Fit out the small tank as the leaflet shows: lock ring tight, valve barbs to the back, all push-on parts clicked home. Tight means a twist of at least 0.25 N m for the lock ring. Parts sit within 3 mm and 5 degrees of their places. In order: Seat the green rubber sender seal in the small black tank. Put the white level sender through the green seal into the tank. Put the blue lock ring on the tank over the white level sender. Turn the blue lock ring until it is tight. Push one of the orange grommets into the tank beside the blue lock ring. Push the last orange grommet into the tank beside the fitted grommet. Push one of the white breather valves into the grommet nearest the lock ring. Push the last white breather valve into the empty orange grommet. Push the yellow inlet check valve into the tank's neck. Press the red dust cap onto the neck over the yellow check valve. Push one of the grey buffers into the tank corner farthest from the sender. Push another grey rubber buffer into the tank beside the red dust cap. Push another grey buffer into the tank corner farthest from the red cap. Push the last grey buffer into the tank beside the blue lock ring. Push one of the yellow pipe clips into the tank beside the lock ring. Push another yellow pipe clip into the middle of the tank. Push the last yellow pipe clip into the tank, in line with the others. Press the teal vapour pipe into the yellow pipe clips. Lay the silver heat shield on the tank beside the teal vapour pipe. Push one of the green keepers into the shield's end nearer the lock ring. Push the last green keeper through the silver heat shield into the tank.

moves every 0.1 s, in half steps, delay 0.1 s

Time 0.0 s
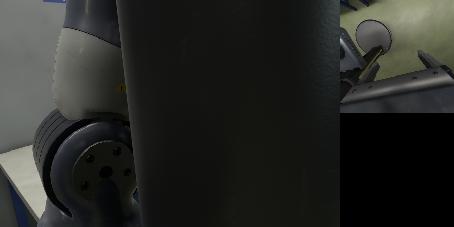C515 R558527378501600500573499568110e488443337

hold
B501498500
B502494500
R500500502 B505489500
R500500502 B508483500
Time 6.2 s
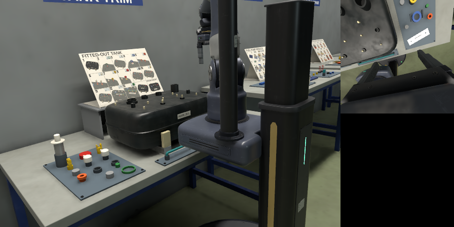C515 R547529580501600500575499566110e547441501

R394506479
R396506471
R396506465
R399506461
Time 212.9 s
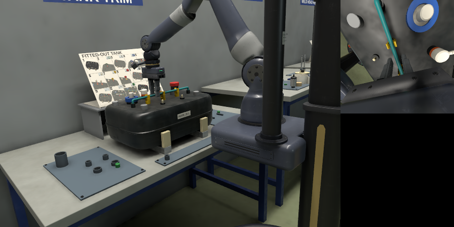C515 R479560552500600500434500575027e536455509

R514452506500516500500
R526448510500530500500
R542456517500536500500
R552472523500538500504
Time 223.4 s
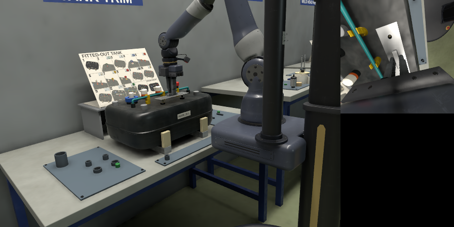C515 R498559546500600501566501425013e549448503

R502518500
R500514500
R500508500
hold
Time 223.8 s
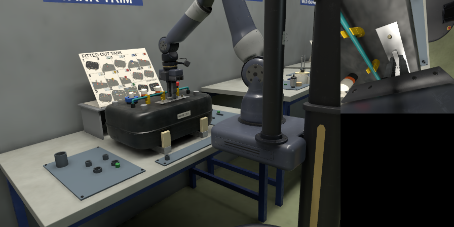C515 R498563547500600501566501425013e547449505

hold
R502504500500500500515
hold
hold
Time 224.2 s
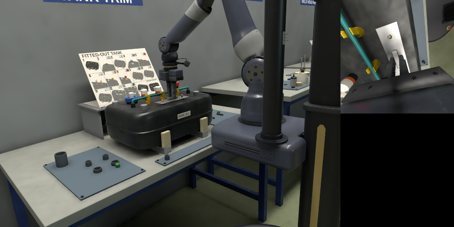C515 R498563547500600501566501425013e547449505

hold
hold
hold
R500496500
R500494500
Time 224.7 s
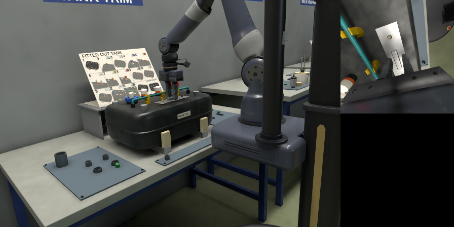C515 R498564547500600501566501425028e546449505

R502486500
R502472500
R494456490500492500500
R478444474500482500500
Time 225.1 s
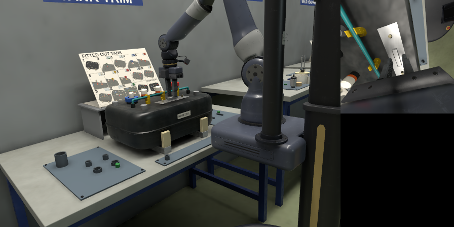C515 R498561547500600501566501425028e548448504

R459446455500472500504
R443460437498466500500
R435474425498464500500
R431484423500466500500
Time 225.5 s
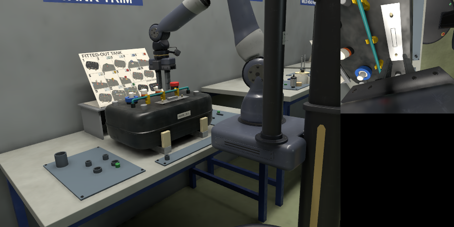C515 R488549535500600501581501441032e549446497

R431492423500466500500
R431498423498464500500
R433504423498464502500
R431512423498464502500
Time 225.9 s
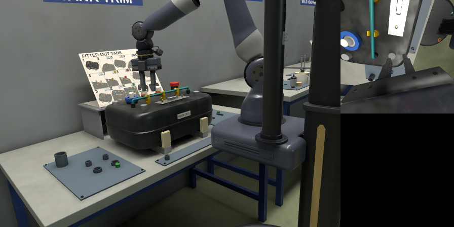C515 R472548519500600501594500465032e543448493

R433522427500466502500
R435532427500466500500
R439542431498466500500
R443554435498464502500
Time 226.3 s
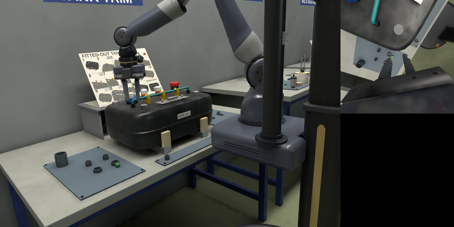C515 R459553504500600501599500487032e532453489

R449564443500464502500
R457574451500466502500
R463586459498466502500
R472590468498466502500
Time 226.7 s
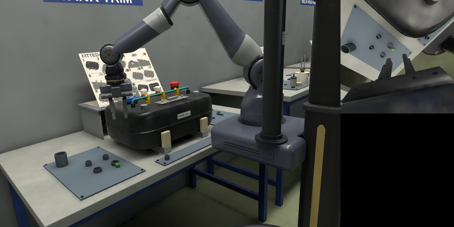C515 R446569490500600501599500517032e518461485

R480596474500464500500
R486598482500466500500
R492598488500466502500
R496592494500468502500
